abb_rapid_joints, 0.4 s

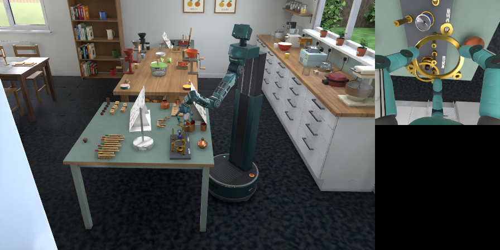R joints -7 42 83 -38 -105 -128, 598 -5 214, 0 0 -100, -46 89 0, 76, tips 0 -44 152, 42 24 152, -40 23 152. Torso joints 675. Base. Camera 1718 1507 1230, -53 -70 -48, -80 60 1
MoveAbsJ [-6.7,42.4,83.2,-38.3,-105.3,-128.2], vmax, fine, tool0;
g_MoveTo 75.9;
Set_thumb [0.0,-43.7,152.4];
Set_index [42.0,24.2,152.3];
Set_middle [-40.4,23.3,152.3];
Set_torso [674.7];
Set_base [0.0,0.0,0.0];

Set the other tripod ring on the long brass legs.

MoveAbsJ [-1.2,42.8,74.5,-40.9,-104.5,-115.6], vmax, fine, tool0;
g_MoveTo 61.0;
Set_thumb [0.0,-13.9,142.5];
Set_index [5.1,3.3,138.3];
Set_middle [-4.5,2.4,137.3];
